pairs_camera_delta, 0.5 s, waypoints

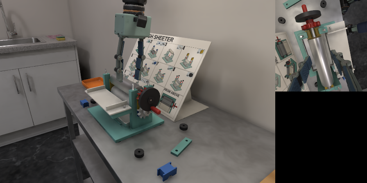R -28 -57 625, -9 94 34, -83 12 -54, 57. Base. Camera 1171, -2 -92 -40

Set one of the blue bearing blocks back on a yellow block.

position x=+29 y=-14 z=-92 rotation rx=+0.7 ry=+0.6 rz=-1.5 | base forward=+0 left=+0 turn_left=+0.0
